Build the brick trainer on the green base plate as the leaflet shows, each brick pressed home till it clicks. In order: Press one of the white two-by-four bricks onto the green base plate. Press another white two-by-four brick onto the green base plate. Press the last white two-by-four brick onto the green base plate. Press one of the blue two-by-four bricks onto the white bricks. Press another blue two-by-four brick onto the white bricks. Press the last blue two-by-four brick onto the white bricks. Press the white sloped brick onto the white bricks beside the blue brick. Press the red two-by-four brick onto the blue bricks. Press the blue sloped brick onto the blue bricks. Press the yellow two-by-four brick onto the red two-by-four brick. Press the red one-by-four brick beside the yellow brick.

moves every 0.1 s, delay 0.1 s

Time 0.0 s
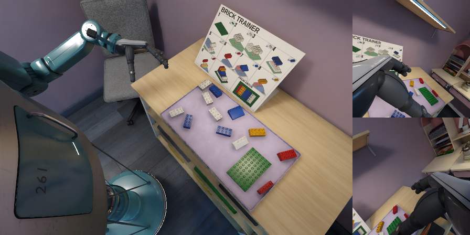C561 R526626230532528590594503465096t515488623i521606624m504606625e417611178 L472610354541541418409508459096t515512623i521394624m504394625e369611352

hold
Rm500498500
Ri498500500m500481499
Ri496500500m500456485
Ri495500500m501445462
Rm502460457
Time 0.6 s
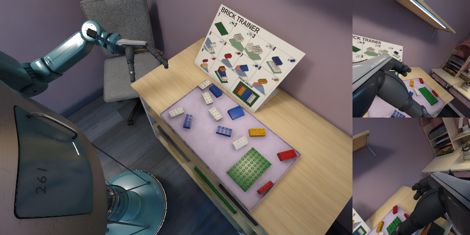C561 R526626230532528590594503465080t515488623i517606624m504560608e417611178 L472610354541541418409508459096t515512623i521394624m504394625e369611352

Ri498500500m502483470
hold
Rm500499494
Rm500500495
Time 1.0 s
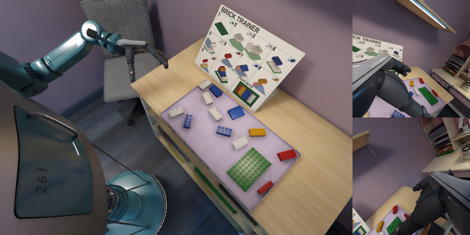C561 R526626230532528590594503465072t515488623i516605624m506543578e417611178 L472610354541541418409508459096t515512623i521394624m504394625e369611352

B501501503
B502502512
B504504524
B507506536
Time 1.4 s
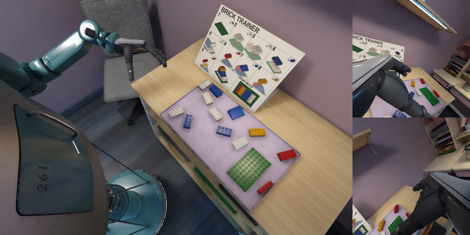C561 R527626233530528591595503468072t515488623i516605624m506544574e419611179 L470610356543541419410508456096t515512623i521394624m504394625e368611352

B509507547
B511509556
B512510564
B513512570
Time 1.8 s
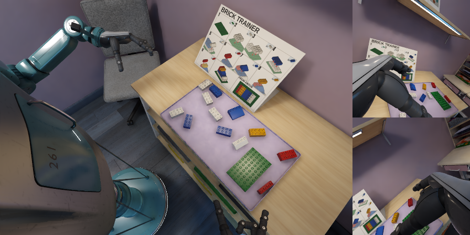C561 R533626257516528595598503482072t515488623i516606624m506544574e432611186 L458610370554541427418508443096t515512623i521394624m504394625e358611350

B513512574
B514513576
B514513576
B514512574
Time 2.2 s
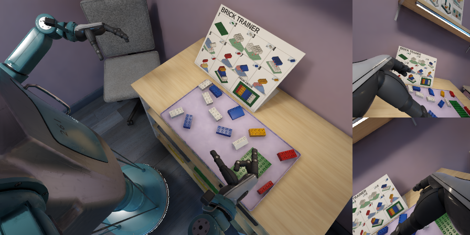C561 R534626293494528596600503505072t515488623i516606624m506544574e452611201 L435610386570541441433508426096t515512623i521394624m504394625e343611344

B513511570
B512511565
B510510557
B509508548
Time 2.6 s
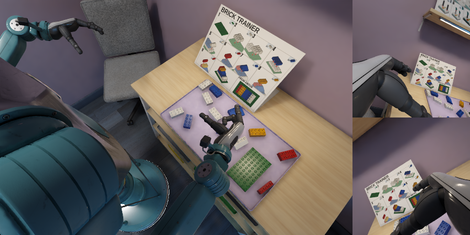C561 R528626326474528592597503526072t515488623i516606624m506544574e467611219 L411610397581541457450508414096t515512623i521394624m504394625e329611336

B507506538
B505504527
B503502514
hold
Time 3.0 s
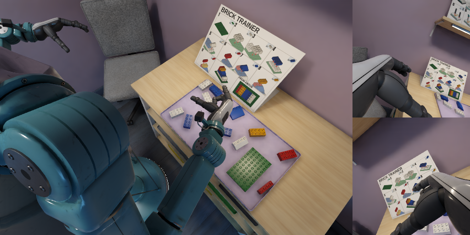C561 R522626342465528589593503536072t515488623i516606624m506544574e474611231 L399610400585541466459508409096t515512623i521394624m504394625e323611330

hold
B500500500
R500504500e503502498 L500504500e497502501
R500512500e506508496 L500512501e493507502
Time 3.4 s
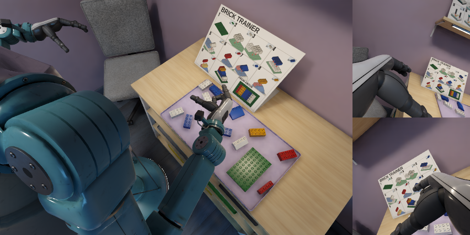C561 R522626342465528589593503536072t515488623i516606624m506544574e474611232 L399610400585541466459508409096t515512623i521394624m504394625e323611330

R500520500e508514495 L500520500e492514502
R500525500e509516495 L500525500e494518501
R500527500e510515495 L500527500e495518500
R500525500e509515496 L500525501e496517501
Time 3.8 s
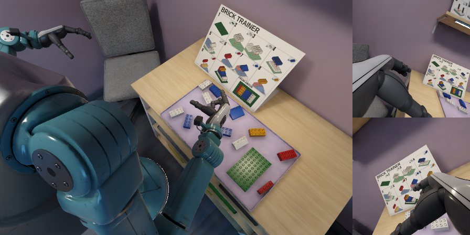C561 R522635342464528589593503536072t515488623i516606624m506544574e477615230 L399619400585541466459507409096t515512623i521394624m504394625e320617330

R500522500e507515497 L500522500e496517501
R500519500e505516498 L500519500e496517501
R500519500e506515497 L500519500e496517501
R500516500e505515497 L500516500e495516502
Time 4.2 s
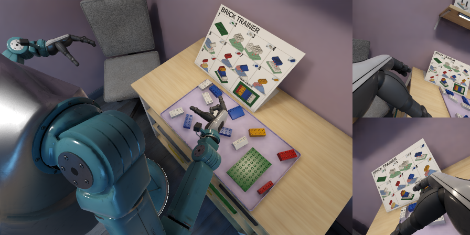C561 R522645342464528589593503536072t515488623i516606624m506544574e481623228 L399630400585541466460507409096t515512623i521394624m504394625e318626330

R500510500e502513498 L500509499e494512503
R500503500e501506499
Re501500499
hold
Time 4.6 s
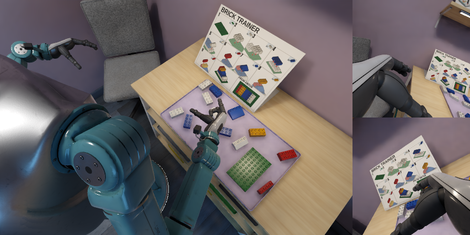C561 R522648342464528589593503536072t515488623i516606624m506544574e482627228 L399632400585541466459508409096t515512623i521394624m504394625e316629331

hold
hold
R494501499497500499500t500505501i500495501
R488503498494499497500t500511501i500489501
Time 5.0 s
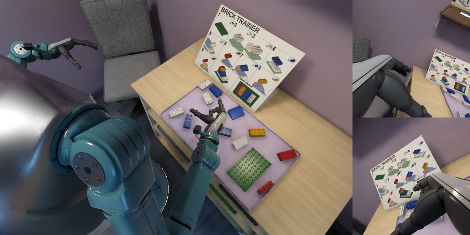C561 R521648342464529589593503536071t515488623i516605624m506544574e482627228 L399632400585541466459507409096t515512623i521394624m504394625e316629331

R482504498491499496500t500508501i500492501
R479506497489499495500t500506500i500494500e471506505
R476508497487499494500t500501500e475502502
R474510497485498493500t500507501i500492501m500500499e480499500
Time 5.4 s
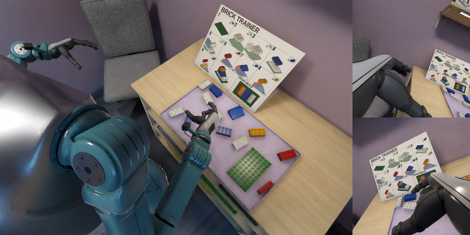C561 R512651341466546582593502537055t515498624i516593625m506544574e468630230 L399632400585541466459508409096t515512623i521394624m504394625e316629331

R473511498485498493500t500503500i500499500m499500500e483499501
R474513499486499493500t500505500i500496500m500500499e486500502
R477515501486499493500t500499500i500502500m500500501e488503505
R481516504486499494500e491505509
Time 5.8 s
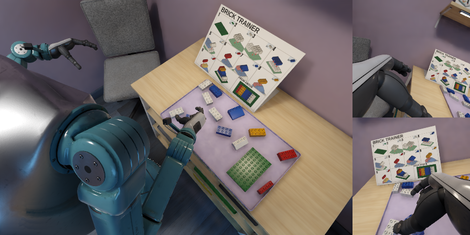C561 R502656340470563572592501538049t515503625i516590625m506544574e462629230 L399632400585541466459508409096t515512623i521394624m504394625e316629331

R486515505489499495500e498505509
R492512505492499496500e505505507
R497507503495499498500
R500502501498499499500
